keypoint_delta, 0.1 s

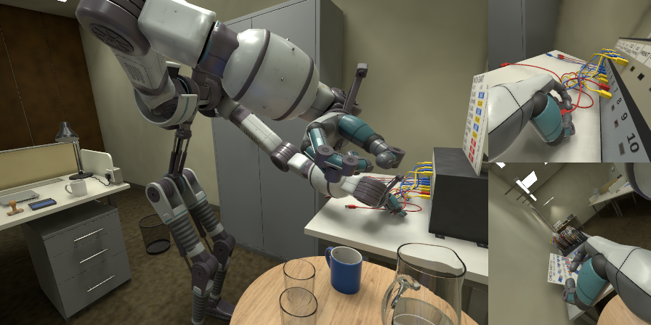R 164 94 289, 34 34 -88, -93 0 -36, 7, tips 24 39 133, 26 78 135, 9 54 93. L 583 458 864, 73 68 -5, -6 -1 -100, 0, tips 23 -46 131, 32 -70 134, 9 -56 79. Base. Camera 1251, -2 24 97, 100 7 0

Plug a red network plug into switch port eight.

R500500500504500501496500498t500500500i500500500m500500499 L473503501500500499500500499t504484492i498516491m500500500 B500500500
